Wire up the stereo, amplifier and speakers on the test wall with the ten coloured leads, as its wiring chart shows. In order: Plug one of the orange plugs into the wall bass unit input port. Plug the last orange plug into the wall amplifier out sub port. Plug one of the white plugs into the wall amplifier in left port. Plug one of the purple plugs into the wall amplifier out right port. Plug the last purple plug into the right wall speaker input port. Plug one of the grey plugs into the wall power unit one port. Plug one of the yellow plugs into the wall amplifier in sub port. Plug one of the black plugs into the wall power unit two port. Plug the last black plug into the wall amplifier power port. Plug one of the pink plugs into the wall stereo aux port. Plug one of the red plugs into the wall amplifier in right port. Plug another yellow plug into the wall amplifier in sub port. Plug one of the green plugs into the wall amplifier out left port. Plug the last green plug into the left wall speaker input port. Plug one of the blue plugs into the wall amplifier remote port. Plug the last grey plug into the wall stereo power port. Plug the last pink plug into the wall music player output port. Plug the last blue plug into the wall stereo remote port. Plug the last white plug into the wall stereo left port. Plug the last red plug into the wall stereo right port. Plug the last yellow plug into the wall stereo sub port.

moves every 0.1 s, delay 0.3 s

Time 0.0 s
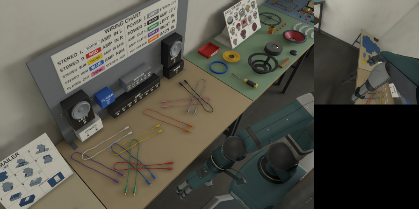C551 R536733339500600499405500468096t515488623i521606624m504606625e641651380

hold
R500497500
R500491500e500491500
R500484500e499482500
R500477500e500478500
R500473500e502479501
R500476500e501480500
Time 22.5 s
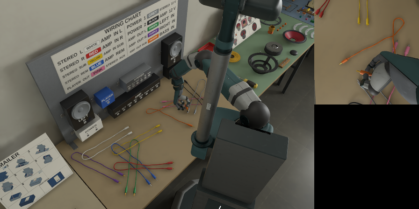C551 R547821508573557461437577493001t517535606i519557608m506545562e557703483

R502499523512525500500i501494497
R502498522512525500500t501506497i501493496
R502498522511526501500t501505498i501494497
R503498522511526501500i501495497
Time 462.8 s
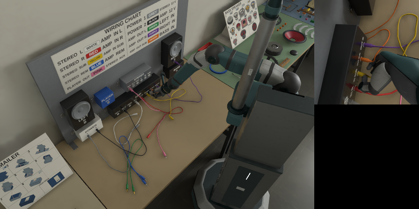C551 R489820532409542501539582542012t517528606i517567607m506543574e569703493

Ri500499500
hold
hold
R504490496
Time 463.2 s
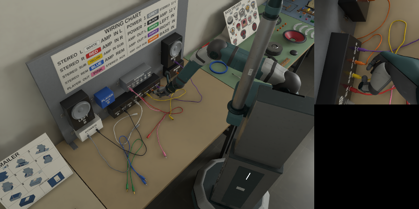C551 R495817531409542502539582542011t517529606i517566607m506543574e571697493

R509479492
R512469488
R514464485500499500500
R516458483
R517454481500498499500
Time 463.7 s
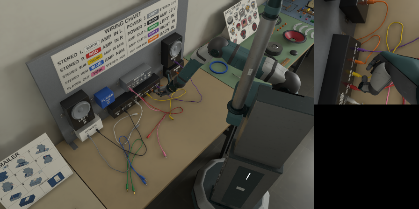C551 R497813530409542502539582542011t517529606i517565608m506543574e572691492

R517454481
R517457482500499500500
R515461484500499500500
R513465485500498500500
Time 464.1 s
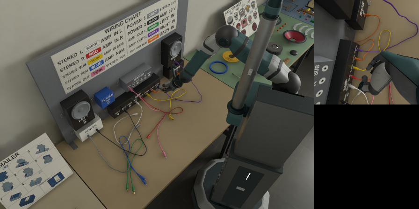C551 R504795523409543500539582542011t517529606i517565608m506543574e578672488

R511470487
R509476489
R504487493
R501496497
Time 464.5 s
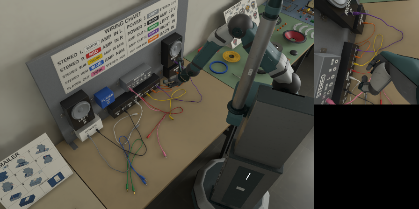C551 R511778516409542498538582543011t517529606i517565608m506543574e587656481

hold
hold
R500499500 B500500496
B500500485
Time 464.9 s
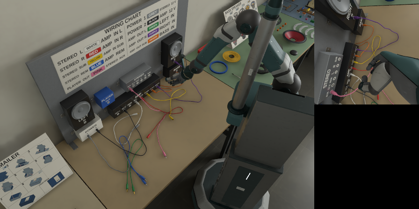C551 R513771513409542498537582543011t517529606i517565608m506543574e591651479

B500500469
R501500501 B500500454
R501500501 B500500442
R501500501 B500500435
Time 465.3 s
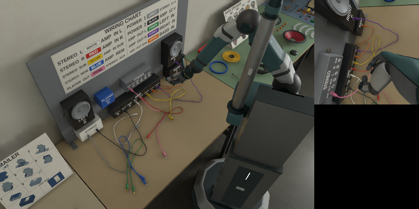C551 R515771515409542499538582542011t517529606i517565608m506543574e592651479

B500500432
B500500432
B500500438
B500500447
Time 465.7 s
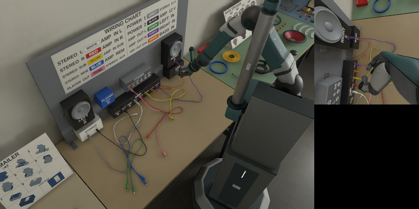C551 R529771535411542514545582536011t517529606i517565608m506543574e599651487

B500500460
B500500475
R499500499 B499500490
B491500499
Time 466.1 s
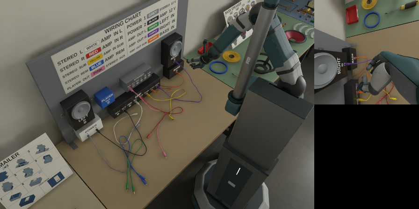C551 R549771554415542531551582527011t517529606i517565608m506543574e609651493

B477500501
B463500500
B452500500
B445500500
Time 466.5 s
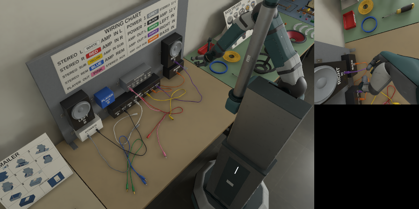C551 R554771557416542535551582524011t517529606i517565608m506543574e611651493

B443500499
B445500499
B451500499
B462500500
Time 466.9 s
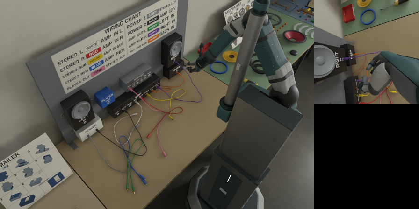C551 R539771543416542535552582524011t517529606i517565608m506543574e597651480

B477500500
B491500501
B499500509
B501500524
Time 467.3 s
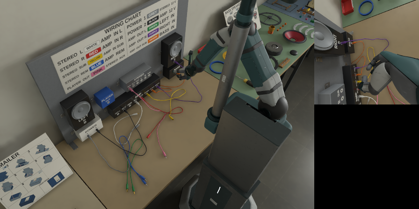C551 R524771528417542535552582524011t517529606i517565608m506543574e582651465

R498500498 B500500541
B500500554
R499499499 B500500562
R500499500500499500500 B500500567
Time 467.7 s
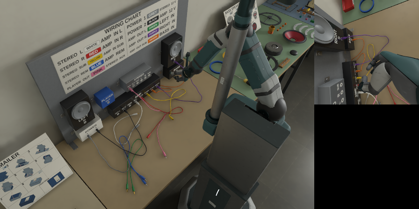C551 R520771524415542532551582526011t517529606i517565608m506543574e578651462

B500500569
B501500566
B500500559
B500500548
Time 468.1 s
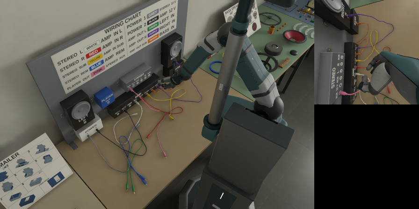C551 R499771506411542516545582535011t517529606i517565608m506543574e569651456

R501500500 B500500534
B500500518
R501500501
R501500501500500500500
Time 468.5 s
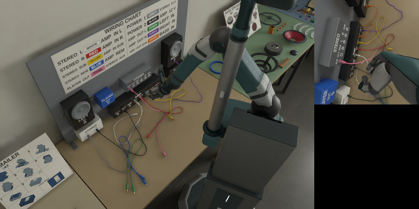C551 R483771484409543500538582543011t517529606i517565608m506543574e561651448

hold
hold
hold
R500505498503496499500
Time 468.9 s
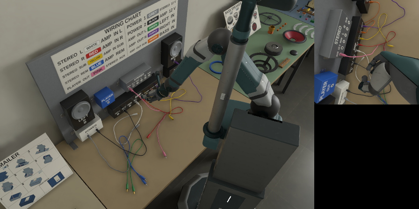C551 R481771481410543497537582544011t517529606i517565608m506543574e559651447

R499511497506491499500
R498516495508488498500
R498519494510486498500
R498522493512483498500
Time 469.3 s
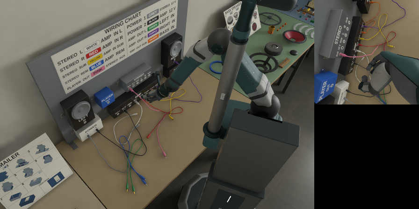C551 R481772480410543495536581546011t517529606i517565608m506543574e559651447

R498524492514481497500
R498526491515479497500
R497528490515479497500
R496528490516479497500
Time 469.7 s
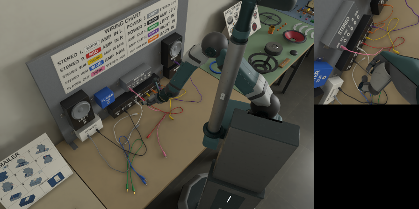C551 R480781478414547483527572564011t517529606i517565608m506543574e554657449

R496527490516478496500
R497527490516479496500
R497527490516479497500
R497527490517479497500
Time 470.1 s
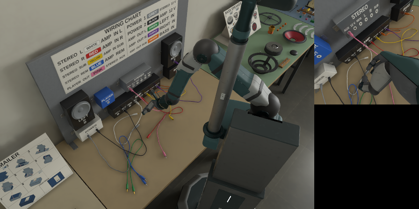C551 R479793473425558468505553584011t517529606i517565608m506543574e547667451

R497526490517480497500
R497524490515481497500
R497523490514483497500
R497520492513485498500
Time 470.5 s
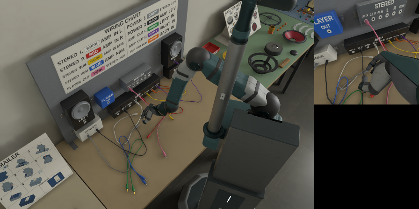C551 R478806468440571462478531593011t517529606i517565608m506543574e541677452

R498518492512486498500
R498516493511488498500
R498513494509490499500
R499511495507492499500
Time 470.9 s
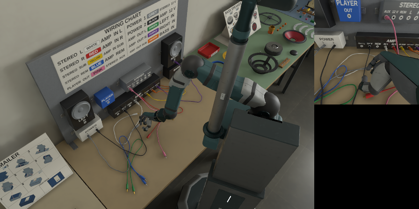C551 R477816465453581465455512588011t517529606i517565608m506543574e537686451

R499509496506493499500
R499506497504495500500
R500503498503497500500
R501502498
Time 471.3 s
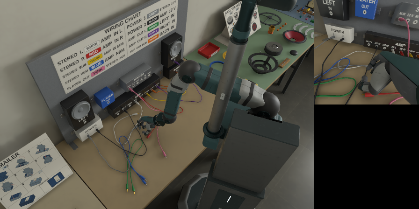C551 R477823462461587470441501581011t517529606i517565608m506543574e535692450

R500501499
R500500500500500500500
R500500500
hold
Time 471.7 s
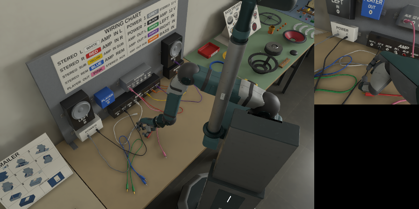C551 R477825461463588472437498577011t517529606i517565608m506543574e534694450

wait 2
R494504494499499500500
R487509488498499501500
R484511486498499501500
R484512486498499501500
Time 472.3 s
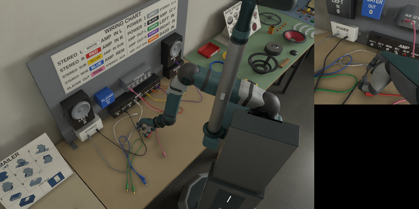C551 R476825461463588472437498577011t517529606i517565608m506543574e534694450

R488513489498499501500
R493514494
R497512497
R500510499t500505500i500495500
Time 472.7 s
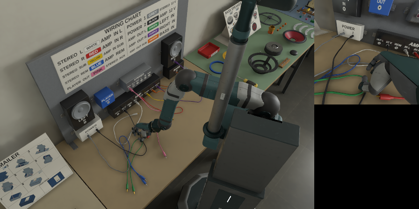C551 R469830455462587468435500576011t517529606i517565608m506543574e532700446

hold
R501502500i501495500
Ri501495500
hold
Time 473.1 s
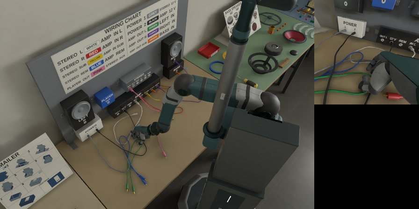C551 R468835454462587467435500576007t518531606i518563608m506543574e531706445

Rt499502500i500496500
Rt499503500i500496500
Ri500496500
Rt499503500i500496500
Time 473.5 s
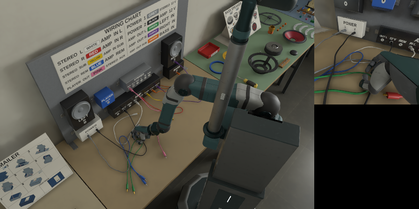C551 R468835454462587467435500576002t518534606i519558607m506543574e531706445

Rt499503500i500496500
Ri500496500
Rt500503501i501496500
Rt500503500i501496499
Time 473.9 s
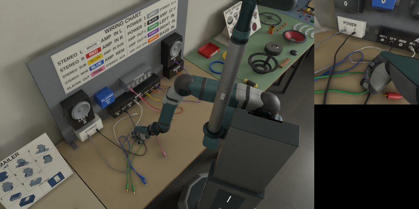C551 R468835454462587467435500576000t518537606i519553607m506543574e531706445

Rt499504500i500498499
Rt499502499i500497498
R500502499t500504498i501495497m500500497
R500501500t500506496i501493495
R501496501m500500497
R502489503500501500500m500500497
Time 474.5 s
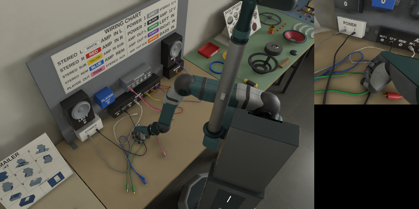C551 R468835454462587468435500576000t518538606i519552608m506543574e531706445

R502479505499502499500t500505497i501494496m500500497
R503472506498503499500t500503499i501496498m500500497
R503464507497504498500m500500497
R503458508496505497500m500500497
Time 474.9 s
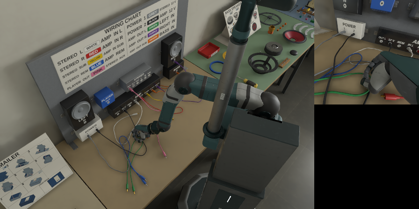C551 R469832455462587468436500577000t518538606i519551608m506544570e531704445

R503451509495506496500t500504498
R504446509494507496500i501495497m500501498
R504443508494507496500t500505497m500501498
R503442506493507495500t500506497i501494496m500501498
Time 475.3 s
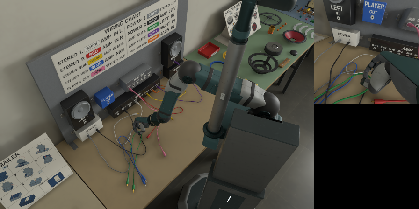C551 R470815458462586466441506581000t518538607i519551608m507544566e535688446

R501442503492508494500i501493496
R500442500491509493500t500507496m500500499
R499442498490509492500i500493495
R498442496490509492500
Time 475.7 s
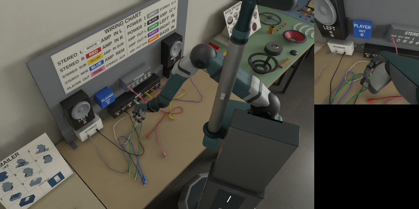C551 R471790461463585461451518585000t518538607i520551608m507545564e545667445

R497442496491509492500t500508496
R498442496491510492500
R499442496491510491500
R503443498492511491500
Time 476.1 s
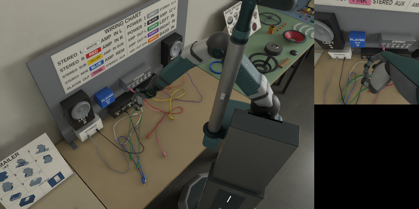C551 R471765460466582454466535587000t517540605i522548606m507545563e558650440

R517452504492513491500t502506497i498497498
R533464511493516491500
R545481516494516492500
R551495520495516494500t502504498i500497498m500501498
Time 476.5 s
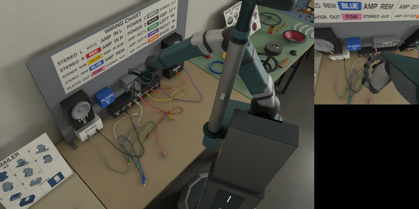C551 R473740459468580449486549586000t516540606i522548607m507545563e568641436

R553502521495517494500t502501500i500500499m500500499
R555503522495517494500m500499502
R556503523495518494500t501501499m500499504
R556503523495518495500t501501499m500499504
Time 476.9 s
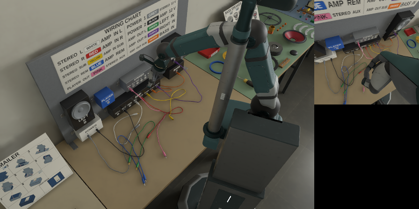C551 R492733466463579451513557582000t516540606i520550607m507545562e581635435

R554503523496519495500m500500503
R553503523495519495500m500500502
R550503521496518495500
R545502518496518496500m500500501
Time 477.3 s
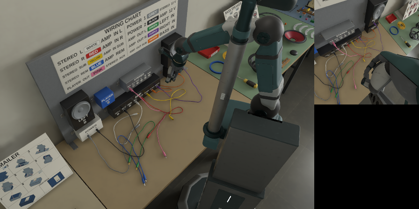C551 R516735476456579457538560571000t517539606i519551607m507544566e593631434

R539502516496516496500
R535502514497514497500
R529502512497512498500
R524501509497510498500
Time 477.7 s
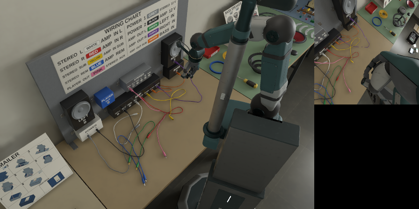C551 R536735484450579465559561553000t517539606i519551607m507544567e601629432

R517501507498508498500
R512501505499506499500
R507501503
hold
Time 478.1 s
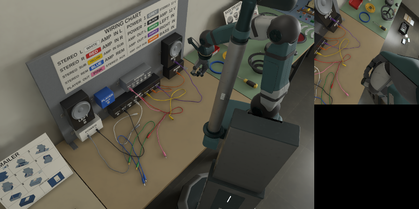C551 R548736489447580471569560540000t517539606i519551607m507544568e604628432

hold
hold
R502508501t501501499
R505517503
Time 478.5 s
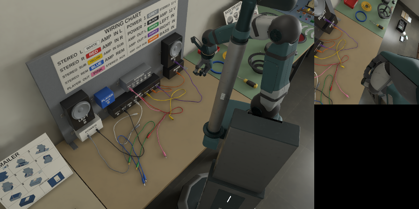C551 R550736490446580472571560537000t517539606i519551607m507544568e605628432

R507525505
R509531506i500499500
R512537507
R517540509501500501500
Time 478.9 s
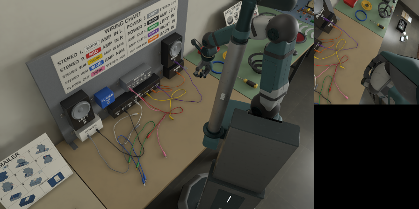C551 R551741491447580472571560537000t517539605i520551607m507544568e603629434

R523538514504499503500
R529533517507498504500
R534530519510497504500
R537528521511497503500
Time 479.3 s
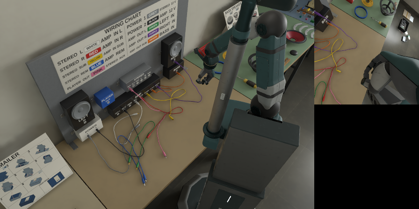C551 R558758494446580473570560538000t517539605i519551607m507544568e598631444

R537528522513498502500
R536529521514499502500
R536531520515499501500
R536532520516500500500
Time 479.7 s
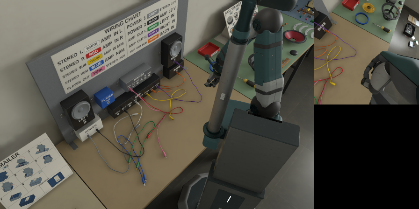C551 R571771503443580482566557549000t517539605i519551607m507544568e599635454

R535532520516501499500
R535532519517501498500
R534533518517502498500
R533535518517504498500
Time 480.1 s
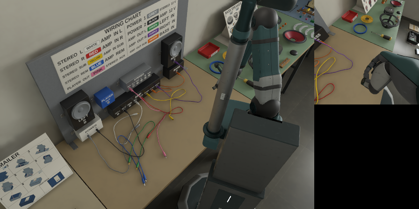C551 R585785512443582499564546561000t517539605i519551607m507544568e602643470

R532536518517505498500
R531537517517505497500
R531537516517505497500
R530537516516506497500
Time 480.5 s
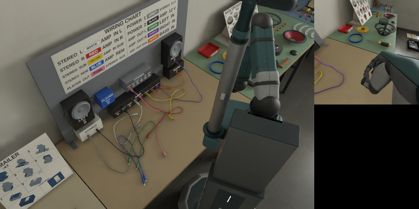C551 R599800521445581521568528568000t517539605i519551607m507544568e608660489

R529534516513506498500
R527531515510506498500
R525527513508506499500
R522524512506505499500t501502500
